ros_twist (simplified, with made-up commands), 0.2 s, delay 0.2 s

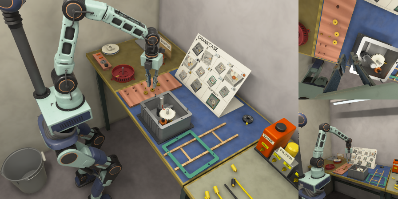R 433 -151 159, 1 -1 -100, 55 -84 1, 19. Base. Camera -132 -1036 1061, 38 61 -70, 85 -53 0

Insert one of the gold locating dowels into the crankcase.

twist: {linear: {x: 0.052, y: 0.182, z: -0.132}, angular: {x: -0.05, y: -0.02, z: 0.00}}
gripper: {position: 0.019}
cmd_vel: {linear: {x: 0.000, y: 0.000}, angular: {z: 0.00}}
